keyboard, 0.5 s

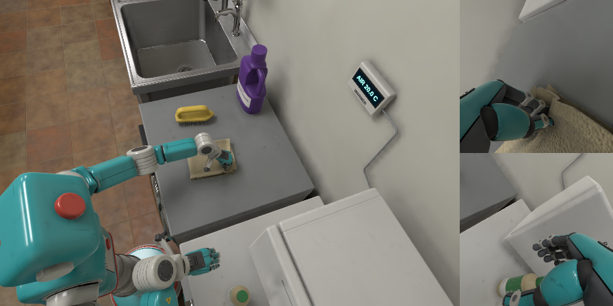R -14 664 74, 8 100 3, 94 -9 34, 52, tips 10 -1 82, 14 62 83, 2 62 83, -8 62 81, -19 62 71. L 53 883 429, 0 100 0, -100 0 2, 0, tips 10 -25 83, 15 -33 83, 4 -33 84, -9 -28 80, -17 -30 72. Camera 906, 7 87 48, 100 -8 0

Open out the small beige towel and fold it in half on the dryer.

R> x1 L> a9 r39 w6
